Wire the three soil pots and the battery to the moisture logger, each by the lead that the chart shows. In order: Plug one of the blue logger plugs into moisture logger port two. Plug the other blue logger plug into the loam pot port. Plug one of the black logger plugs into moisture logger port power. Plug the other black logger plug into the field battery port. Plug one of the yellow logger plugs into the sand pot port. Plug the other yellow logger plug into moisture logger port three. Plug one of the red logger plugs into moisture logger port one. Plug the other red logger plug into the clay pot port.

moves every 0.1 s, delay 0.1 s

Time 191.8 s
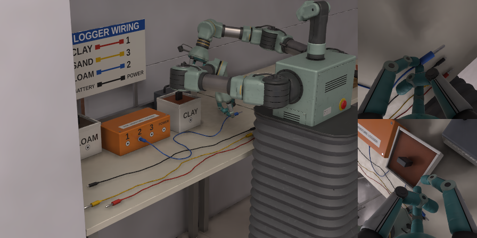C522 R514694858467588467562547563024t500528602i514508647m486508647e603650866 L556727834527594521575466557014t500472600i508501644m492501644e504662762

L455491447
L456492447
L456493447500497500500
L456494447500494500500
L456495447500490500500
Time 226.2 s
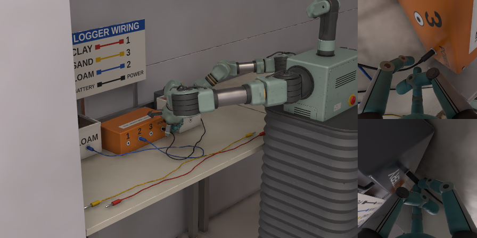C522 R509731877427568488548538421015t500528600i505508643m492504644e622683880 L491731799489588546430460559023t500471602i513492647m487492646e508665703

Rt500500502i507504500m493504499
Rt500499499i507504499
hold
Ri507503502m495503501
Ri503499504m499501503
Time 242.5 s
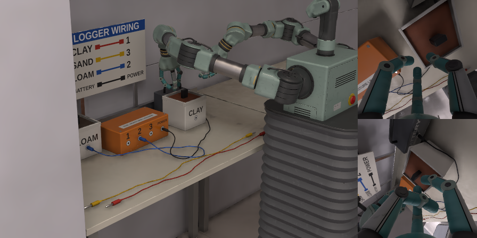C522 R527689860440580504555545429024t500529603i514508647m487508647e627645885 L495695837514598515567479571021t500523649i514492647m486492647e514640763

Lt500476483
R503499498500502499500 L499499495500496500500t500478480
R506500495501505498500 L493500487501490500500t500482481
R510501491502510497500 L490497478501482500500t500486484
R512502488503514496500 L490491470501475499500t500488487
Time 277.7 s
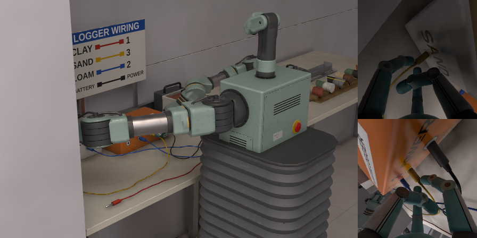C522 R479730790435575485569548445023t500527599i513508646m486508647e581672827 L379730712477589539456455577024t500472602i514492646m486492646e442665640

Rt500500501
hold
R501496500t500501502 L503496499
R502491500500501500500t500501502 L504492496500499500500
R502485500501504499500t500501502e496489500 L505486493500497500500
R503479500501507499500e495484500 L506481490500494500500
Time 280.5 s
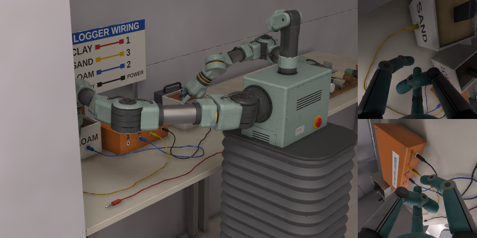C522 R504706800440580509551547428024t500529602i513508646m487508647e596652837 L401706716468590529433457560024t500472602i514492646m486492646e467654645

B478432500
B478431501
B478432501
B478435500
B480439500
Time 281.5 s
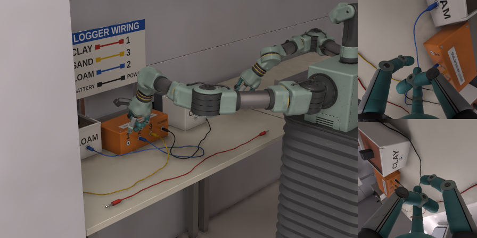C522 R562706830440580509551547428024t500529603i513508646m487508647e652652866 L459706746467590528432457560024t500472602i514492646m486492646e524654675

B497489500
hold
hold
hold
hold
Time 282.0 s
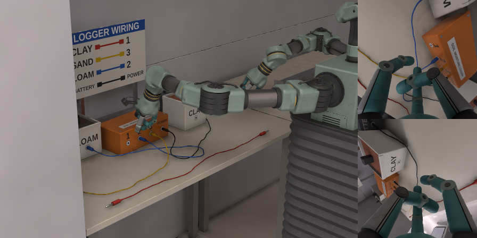C522 R566706832440580509551547428024t500529602i513508646m487508647e657652869 L463706749468590528432457560024t500472602i514492646m486492646e530654679

hold
hold
L502497500
hold
hold
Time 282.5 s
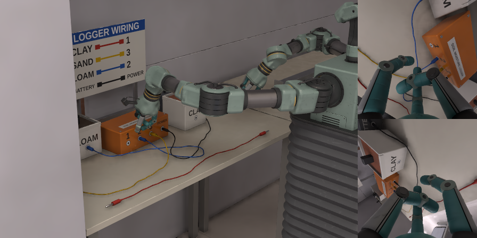C522 R567706832440580509551547428024t500529603i513508646m487508647e657652869 L464706748467590529432457560024t500472602i514492646m486492646e530654678

hold
hold
hold
R506498495501506499500 L502499490500494500500
R509498489501513497500 L501500478500487499500
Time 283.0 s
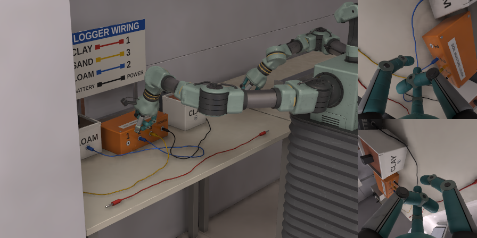C522 R566706832440580509551547428024t500529603i513508646m487508647e657652869 L463706748468590529432457560024t500472602i514492646m486492646e530654678

R513498481502522494500 L500502463499479499500
R516498477502528493500 L500503453499473499500
R518499474502531492500 L500505449499470499500
R518500475501533491500 L500507448499469498500
R518502475500533491500 L499508448499469498500
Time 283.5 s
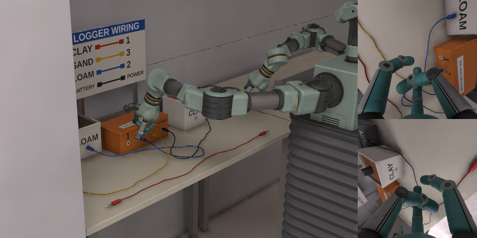C522 R571706826452583527532545417024t500529603i513508646m487508647e645645862 L463708734462591518418458539024t500472602i513492646m486492646e533655670

R517504477499533491500 L499510449499468498500
R516507478498533492500 L499511449499468498500
R515511479497533492500 L499512449500468498500
R514515480496533492500 L498513449500468498500
R512519483496533492500 L497515449500469498500
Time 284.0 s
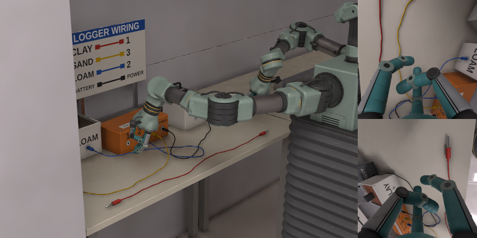C522 R578709817479588542495542409024t500529602i513508646m487508647e629642849 L462713712461592500408461498024t500472602i513492646m486492646e536657663

R510522486495532493500 L497517450500469498500
R507525489494532493500 L497518450500469498500
R505526492493532494500 L496520452500468498500
R504527495493532495500 L495521454500469499500
R504528496494529496500 L494522459501473499500
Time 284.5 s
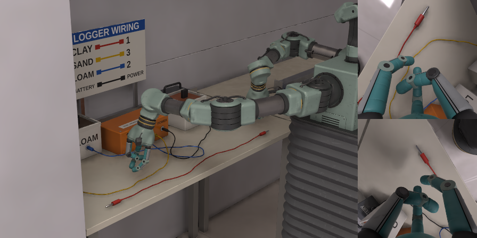C522 R583718811508592538458538418024t500529603i513508646m487508647e621652843 L460720691468593484417464458024t500472602i513492646m486492646e538659660

R503527498495525497500 L494522466501479499500
R502524499496519498500 L494519475501487500500
R502519500496514499500 L495515483500493500500
R502512500 L497508490
L500503496
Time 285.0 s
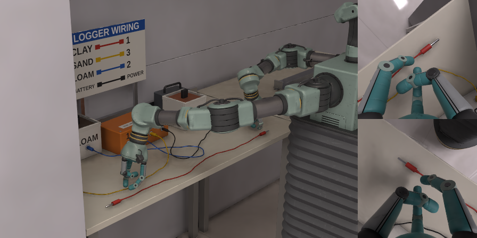C522 R584730809524594525434535434024t500529603i513508646m487508647e621664842 L457730677475594477432466435024t500472602i513492646m486492646e536662662

hold
hold
hold
hold
hold
hold
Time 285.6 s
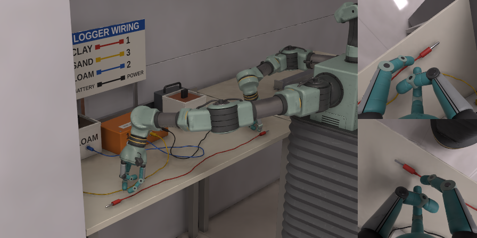C522 R584731809525594523432534435024t500529603i513508646m487508647e621666843 L457731676475594477432466435024t500472602i513492646m486492646e536663663

R501499500
hold
hold
hold
hold
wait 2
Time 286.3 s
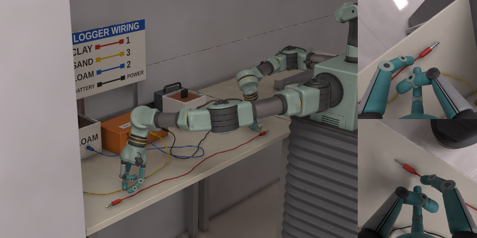C522 R584731809525594524432534435024t500529603i513508646m487508647e621666843 L457731676475594476432466435024t500472602i513492646m486492646e536663663

R506501505500499500500 L496501498500499500500
R510504509500498500500 L490505496500498500500
R513510512500497500500 L487511495
R512515511500497500500 L489514496500498500500
R509518507 L494516497
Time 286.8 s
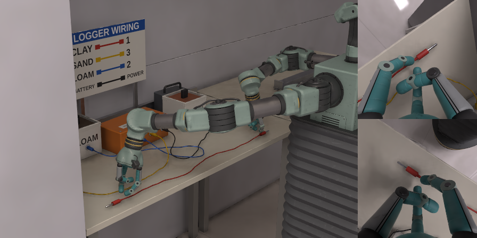C522 R586733812524594524433534434024t500529602i513508646m487508647e623667845 L453734674476594476433466434024t500472602i513492646m486492646e534664666

R505517503 L497515498
R503514501 L500513499
R502510500 L501509500
L502505500
Li500500501m500500501
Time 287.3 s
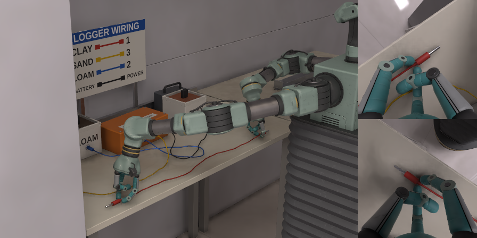C522 R587740813524594524434534433023t500529603i513507646m487507647e625671846 L451740674476594476434466433023t500472602i513493646m487493646e533667671

Ri501501501 Li500498501
Rm499502500 Li500497502m499498502
Ri502502502m498503501 Li501496503m499496503
Rt500500499i503503502m497504501 Li501494503m498495503
R501501501m497505502 Lt500500499i486506492m514506492
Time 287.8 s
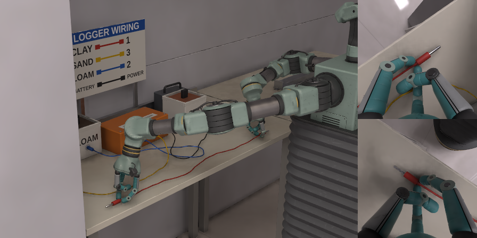C522 R588740813524594524434534433023t500529603i512507646m487507646e624671846 L452740674476594476434466433022t500472602i513493647m487493647e532667671

Ri505504502 Li486506492m514506492
Li490505494m511505494
Lt500500501i492500497m508500497
hold
Rt500500501i500501501m499500501 Lt500501497i492499497
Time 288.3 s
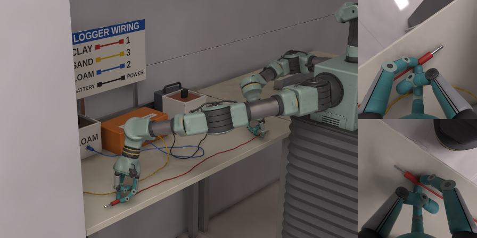C522 R587740814524594524434534433023t500529602i513507646m487508646e625671846 L451741674476594476434466433015t500472602i508497644m491498644e532667671

Rm498500502
Rt500500499
Ri501503502m497500503
Rm496502502
Ri502505502m495503502
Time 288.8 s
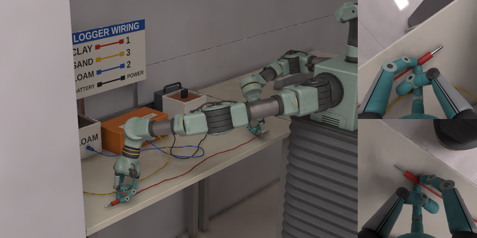C522 R587740813524594524434534433022t500529601i513507647m488506647e625671846 L451740674476594476434466433014t500473599i508497644m491497644e532667671

hold
hold
Rt500500502i502502500m499502500
Ri492496497m509496497
Rt500499499i487493493m514494493
Rm511494493
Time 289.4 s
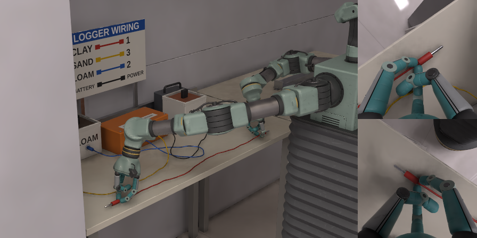C522 R587740814524594524434534433018t500529603i510505645m491505645e625671846 L451740674476594476434466433014t500473599i508497644m491497644e532667671

Ri491497495m508498495
Ri492499496m507501497
Ri492500496
hold
hold
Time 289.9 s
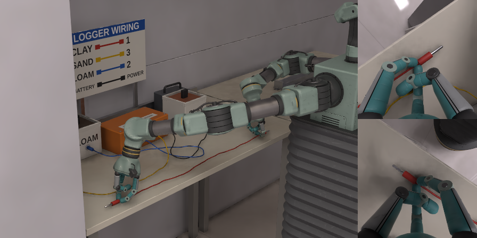C522 R587740814524594524434534433015t500528601i508503644m491503644e625672846 L451740674476594476434466433014t500473599i508497644m491497644e532667671

hold
hold
hold
hold
R501494500500499500500 L504494503
R500489500500498500500 L505489505
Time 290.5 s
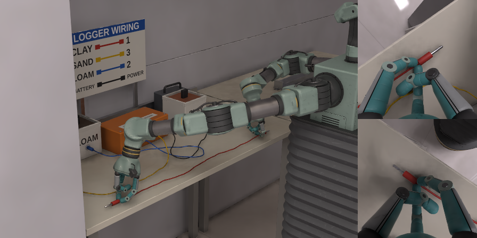C522 R587740814524594524434534433015t500528601i509503644m491503644e625672846 L451740674476594476434466433014t500473599i508497644m491497644e532667671

R499483500501494501500 L507482510500504500500
R497478500502489502500 L509477515500509500500e504487491
R491473501502481503500 L511470526500517501500
R483468503503475503500 L512466537500523501500
R474468505503470504500 L512465548500529500500
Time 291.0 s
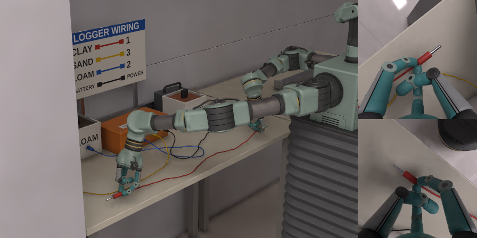C522 R586734814520594528441534427015t500528601i509503644m491503644e624666846 L453734678474594478428466439014t500473599i508496645m491496645e534663667

R468470507503468504500 L511469555500531500500
R462476508502467505500 L511475560500532500500
R459482509502467505500 L511481563500532500500
R458488509501467506500 L512487565500532500500
R458492509501467506500 L513492565500533500500
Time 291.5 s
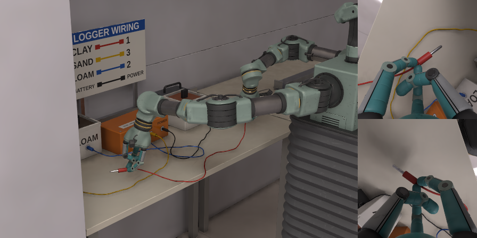C522 R571723817499593536477535409015t500528601i509503644m491503644e622654844 L457723701467594491410465475014t500473599i508496645m491496645e535659666

R460497504500467506500 L516497563500532500500
R462501499500467506500 L518500561500533501500
R465507495499467506500 L521504558501532501500
R468512495499467506500 L522507557501533500500
R469515502498467506500 L522511556501532500500e493503523
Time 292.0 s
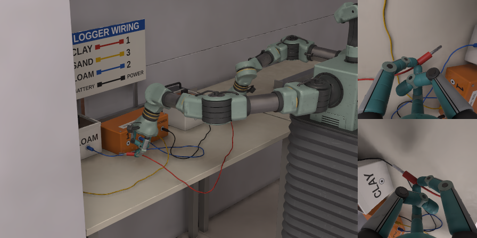C522 R553722818476592530519535408015t500528601i509503644m491503644e622655844 L463722728465594506408465519014t500473599i508496645m491496645e532659672

R470516510498468506500 L520514556500532500500e490504526
R472514517497471505500 L513515550500529501500e490505530
R476512519498475504500 L505515543500524500500
R481508517498481503500 L497511530501516500500
R485504513499487503500 L494507520
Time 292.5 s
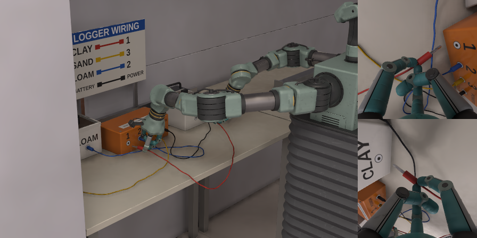C522 R540729821461591513554534423015t500528601i509503644m491503644e625664847 L469728750471594520425465556014t500473599i508496645m492496645e528661682

R492502507499493502500 L495502510
R497500503
R501499501 L501498501
hold
hold
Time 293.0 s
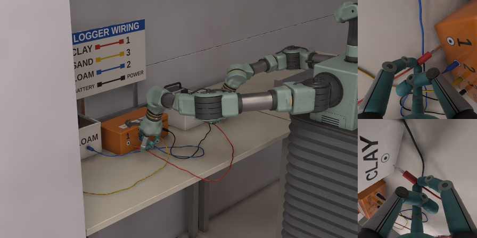C522 R536731824457590507562535430015t500528601i509503644m491503644e626667848 L467730755473593523429465560014t500473599i508496645m491496645e527662687

R498500504500499501500 L499498503500501501500
R494500507500498501500 L497498505500502501500
R492501509 L495498508500503501500
R492500509 L495498508500503501500
R494499507500499500500 L495498508
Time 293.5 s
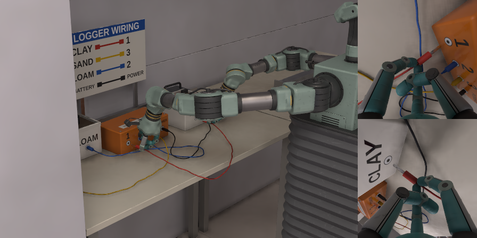C522 R534731826457590506563535431015t500528601i509503644m491503644e625668847 L466731757473593524430464562014t500473599i508496645m491496645e527662689

R495498506 L496498506
R496498506 L496498506
R496498505 L496498505
R498498504 L496498505
L496498505
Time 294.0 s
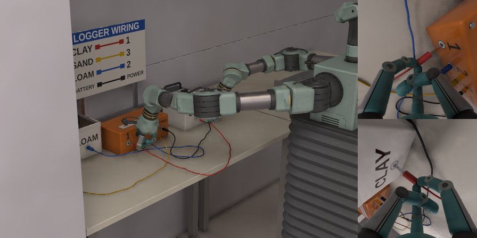C522 R531731829457590506564535431015t500528601i509503644m491503644e624668846 L463731760473593524431464563014t500473599i508496645m491496645e526663693

hold
hold
hold
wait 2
L500497502
L498497503
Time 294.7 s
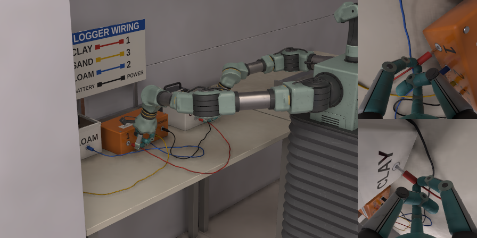C522 R530731829457590506564535431015t500528601i509503644m491503644e624668845 L462731761473593524431464563014t500473599i508496645m491496645e526663695

L496496506
L494496507501500501500
L493495509502501502500
L491495509503500504500
L491495510503500504500
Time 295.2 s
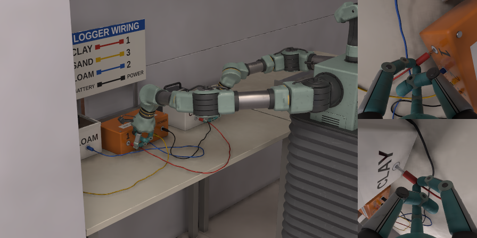C522 R531731829457590506564535431015t500527601i509503644m491503644e624668845 L460730763473593525431463563016t500473599i507493645m492493645e525663698

L489495511503500504500
L490496511
L489497512
Li493509495m507509495
L495498508501501502500m507510495
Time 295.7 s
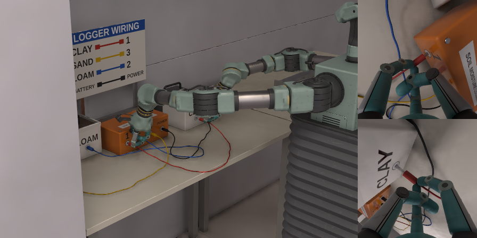C522 R531731829457590506564535431015t500528601i509503644m491503644e624669845 L456729765470591527432460562022t500473599i508488646m492488646e525664701

L500498503t500500501i492509495m507509495
R501499500 L505498499t500499502
L507499497501500501500i492507495m507507496
L508501497500500500500
hold
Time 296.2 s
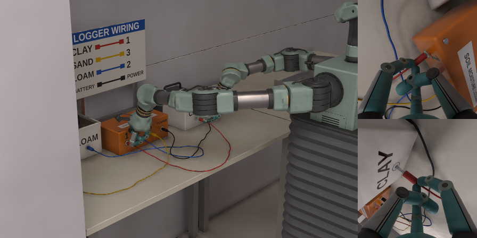C522 R530731829457590506564535431015t500527601i509503644m491503644e624669845 L456729766469591528433459562018t500472601i508492645m493492645e525664701

L505500499t500501499
Lt500501498i491501496m507502496
Lm509502495
Lm510503494
hold
L501497501t500499501
L498495504501500501500
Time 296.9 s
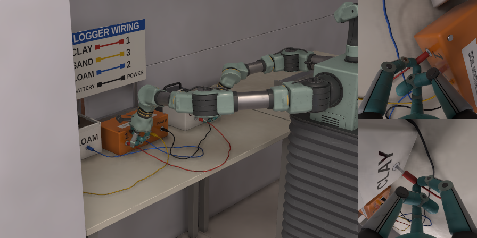C522 R530731829457590506564535431015t500528601i509503644m491503644e624668845 L457730765469591527433459562014t500473599i509495645m494496644e525664700

L494494507
L492494510
L492496510t500500502
L494497509t500501499i491505495m510508493
L498498504i491507495m510509493
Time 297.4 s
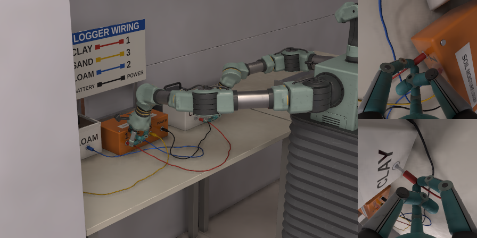C522 R531731829457590506564535431015t500528601i509503644m491503644e624668845 L455729767469591528433459561020t500472601i509489646m494490645e525664703

L502498501
L505500498
L506501497500500501500
L506501497500500500500
hold
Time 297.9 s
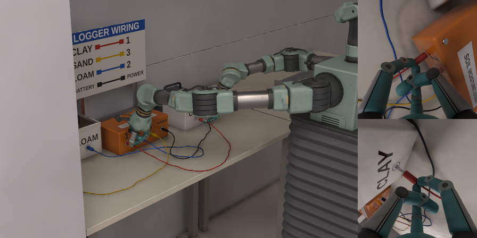C522 R530731829457590506564535431015t500528601i509503644m491503644e623669845 L456729766469591527433459562015t500473599i509493645m494494644e525664702

hold
hold
hold
hold
R501498502
R499497504
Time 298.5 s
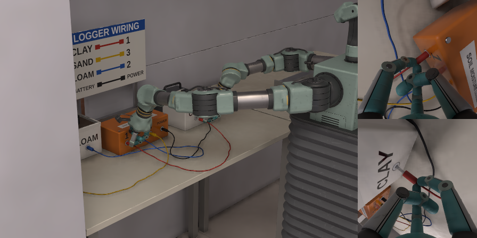C522 R530731829457590506564535431015t500528601i509503644m491503644e624668845 L456730766470591527433459561013t500473599i509495645m494496644e525664701

R497497506501500501500
R494496507
R493496509502501502500
R492495510503501503500
R492496511504502504500t500501501
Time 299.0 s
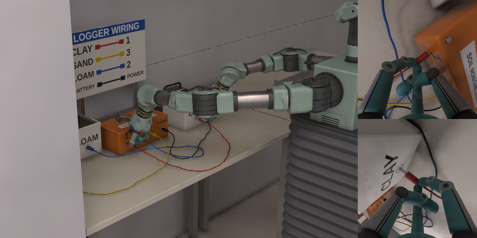C522 R529731831456590506563536431017t500528601i508507645m492507645e623668844 L456730766469591528433459561013t500473599i509496645m494497644e525665701

R491496513504502504500i492493495m507495496
R491497512t500500498i493493495
R490497513i493491495
R491498512i493488494m505491496
Ri492489495m506491496
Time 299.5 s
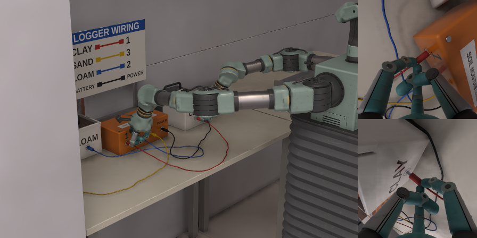C522 R526729834454588510561539432023t500528599i509513645m493512645e622668843 L457730766469591528433459561013t500473599i509496645m495497644e525665701

R498500505
R503499499
R505500497500500501500
R505502496
Rt500500503
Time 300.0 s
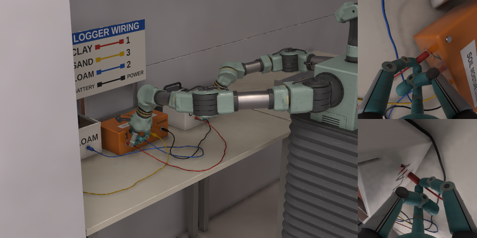C522 R526730834453588510561540432018t500528599i508508645m492507645e622668843 L456730766470591527433459561013t500473599i509496645m495496644e525665701

Rt500500502m506498497
Rt500500499i493497496m506500497
Ri493496497
hold
Ri493496496
Li506496499m494496499
Lm494496500
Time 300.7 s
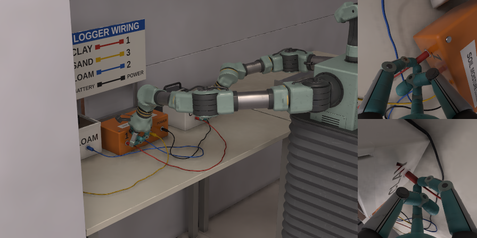C522 R526730834453588510561540432014t500528599i508504644m493504644e622669844 L456730766470591527433459561013t500473599i509495645m495496644e525664701

Lt500499501i506497499m494497499
Li505498501m493496502
Lt500499502i501500502m496498503
Lt500500502i498500502m499500503
Li498501502m500501502
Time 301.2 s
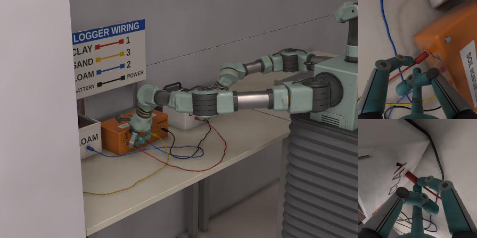C522 R526730834453588510561540431014t500528599i508504644m493504644e622669844 L456730766470591528433459562025t500472600i516492644m486491644e525665701

Lt500501498m501501501
hold
hold
Rt500500501i506504500m494504500
hold
Rt500500501i506503499m494504499 Lt500500501
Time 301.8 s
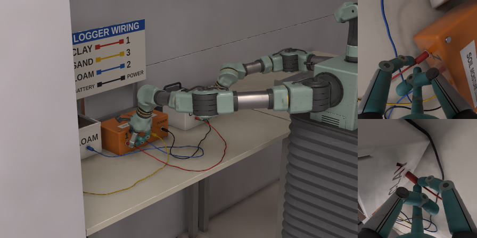C522 R526730834453588510561540431017t500528599i510505644m491505643e622669844 L456730766470591528433459562023t500473599i514492646m487492646e525665701

Rt500500502i506503501m494503501 Lt500499501
Ri502501502m498501502 Lt500499502
Ri499500502m501499502 Lt500499502
Rt500500498i498499502m502499502
Rm501499502 Lt500500501
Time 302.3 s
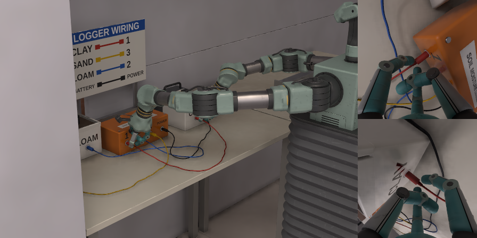C522 R526731834453588510561540432025t500528601i515508646m486508645e622669844 L456730766470591528433459562024t500472602i514493646m487492646e525664701

hold
Ri499500500
hold
Rt500500501
hold
Rt500500502 L502498500
Rt500500502
hold
R503498499
